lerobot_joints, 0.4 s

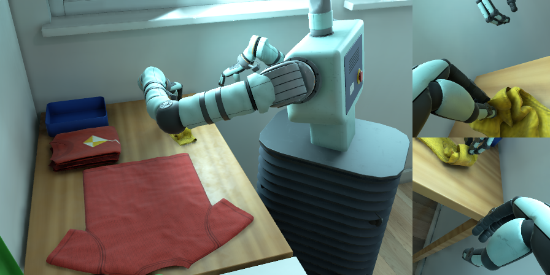R joints 29 37 -21 138 70 -119 73, 421 -152 845, 0 1 -100, 94 35 0, 19, tips 13 24 105, 18 56 105, 4 55 105. L joints 70 40 -57 79 126 -61 -39, 551 16 836, 0 -27 -96, -1 96 -27, 0, tips 12 -31 106, 14 -44 106, 4 -43 106. Torso joints 184. Base. Camera -192 1156 1536, 41 -74 -53, -88 -48 0
{"right_j1.pos": 29.1, "right_j2.pos": 37.4, "right_j3.pos": -21.2, "right_j4.pos": 138.0, "right_j5.pos": 70.4, "right_j6.pos": -118.8, "right_j7.pos": 72.9, "right_grip.pos": 24, "right_thumb_x.pos": 12.9, "right_thumb_y.pos": 23.5, "right_thumb_z.pos": 104.5, "right_index_x.pos": 17.7, "right_index_y.pos": 55.6, "right_index_z.pos": 104.9, "right_middle_x.pos": 3.9, "right_middle_y.pos": 55.4, "right_middle_z.pos": 105.0, "left_j1.pos": 69.8, "left_j2.pos": 40.4, "left_j3.pos": -56.7, "left_j4.pos": 79.1, "left_j5.pos": 126.4, "left_j6.pos": -61.0, "left_j7.pos": -39.2, "left_grip.pos": 0, "left_thumb_x.pos": 11.6, "left_thumb_y.pos": -31.4, "left_thumb_z.pos": 105.6, "left_index_x.pos": 13.9, "left_index_y.pos": -44.3, "left_index_z.pos": 105.8, "left_middle_x.pos": 3.9, "left_middle_y.pos": -43.2, "left_middle_z.pos": 106.2, "t1.pos": 184.3, "forward.pos": 0.0, "left.pos": 0.0, "turn_left.pos": 0.0}

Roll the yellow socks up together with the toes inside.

{"right_j1.pos": 29.1, "right_j2.pos": 37.4, "right_j3.pos": -21.2, "right_j4.pos": 138.0, "right_j5.pos": 70.4, "right_j6.pos": -118.8, "right_j7.pos": 72.9, "right_grip.pos": 24, "right_thumb_x.pos": 12.9, "right_thumb_y.pos": 23.4, "right_thumb_z.pos": 104.5, "right_index_x.pos": 17.7, "right_index_y.pos": 55.5, "right_index_z.pos": 104.8, "right_middle_x.pos": 3.9, "right_middle_y.pos": 55.0, "right_middle_z.pos": 105.2, "left_j1.pos": 60.6, "left_j2.pos": 41.6, "left_j3.pos": -47.4, "left_j4.pos": 81.1, "left_j5.pos": 132.6, "left_j6.pos": -57.7, "left_j7.pos": -49.1, "left_grip.pos": 0, "left_thumb_x.pos": 14.0, "left_thumb_y.pos": -50.3, "left_thumb_z.pos": 98.9, "left_index_x.pos": 16.0, "left_index_y.pos": -31.0, "left_index_z.pos": 100.8, "left_middle_x.pos": 4.2, "left_middle_y.pos": -37.3, "left_middle_z.pos": 102.7, "t1.pos": 184.2, "forward.pos": 0.0, "left.pos": 0.0, "turn_left.pos": 0.0}
